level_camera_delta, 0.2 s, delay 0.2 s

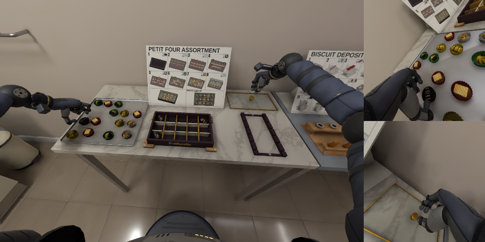R 404 409 596, 0 100 1, 7 -1 100, 14, tips 15 32 124, 24 62 125, 7 61 125, -10 40 66, -21 39 59. L -480 450 424, 0 100 0, -50 0 -87, 29, tips 16 -17 107, 16 -77 108, 6 -44 74, -10 -40 66, -22 -39 60. Base. Head 2 48. Camera 486, 0 74 67, 100 0 0

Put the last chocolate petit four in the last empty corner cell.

R500500500500500500499t500500500i501500500m500500500r500500500l500500500 L498508501500499500500t500500500i500500500m500500499r500500500l500500500 B500500500
